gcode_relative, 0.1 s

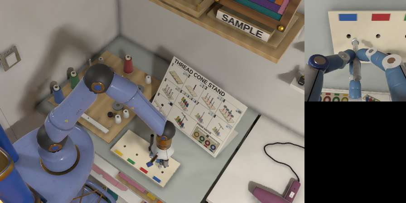R 314 -331 116, 0 1 -100, 50 87 1, 4, tips 0 -8 146, 9 5 146, -10 5 146. Base. Camera -275 -647 1439, 50 32 -80, 59 -81 4

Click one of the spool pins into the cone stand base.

G91 G1 X0.0 Y-1.4 Z-2.7 A0.0 B0.0 C0.0 S1.1
